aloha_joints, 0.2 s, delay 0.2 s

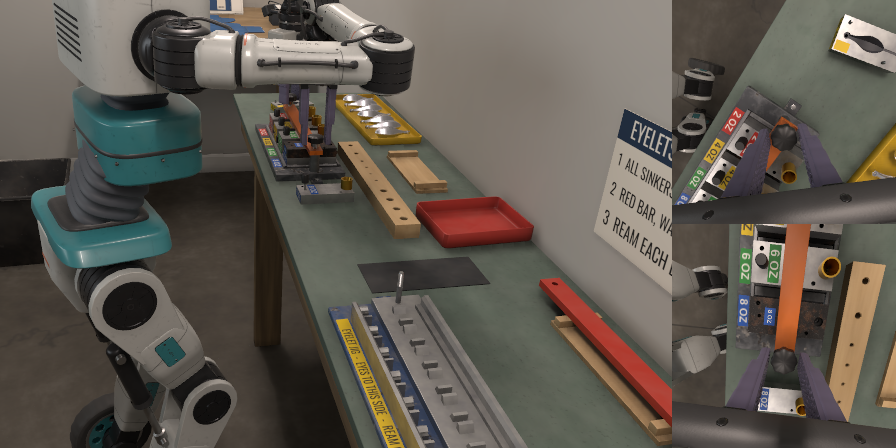R joints 90 30 -83 112 -88 96 -167, 387 -87 90, 0 0 -100, 93 -36 0, 38. L joints 120 35 -126 96 -66 72 163, 485 202 89, 0 0 -100, 91 41 0, 38. Torso joints 351. Base. Camera -329 -1246 566, 50 74 -44, 84 -53 6
[2.090, 0.614, -2.199, 1.672, -1.161, 1.248, 2.845, 0.30, 1.565, 0.528, -1.456, 1.963, -1.530, 1.675, -2.907, 0.30, 0.351, 0.000, 0.000, 0.000]

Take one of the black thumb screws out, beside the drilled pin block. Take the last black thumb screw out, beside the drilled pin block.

[2.032, 0.643, -2.111, 1.673, -1.220, 1.305, 2.194, 0.30, 1.566, 0.525, -1.457, 1.958, -1.531, 1.673, -2.196, 0.29, 0.351, 0.000, 0.000, 0.000]
